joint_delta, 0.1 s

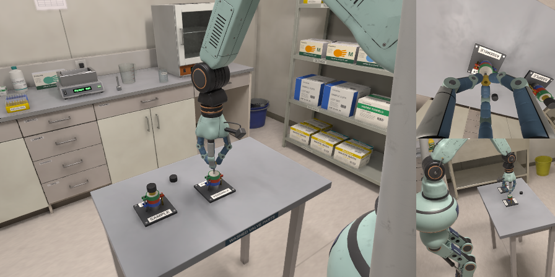R joints -10 36 108 -3 28 -70, 446 83 101, 0 0 -100, 12 99 0, 14, tips 0 -14 146, 13 8 146, -13 8 146. Torso joints 272. Base. Camera -145 427 524, 78 -43 -45, -50 -86 -3

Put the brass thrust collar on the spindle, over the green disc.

R500500499500501501487t500508497i491494495m509496496 B500500500
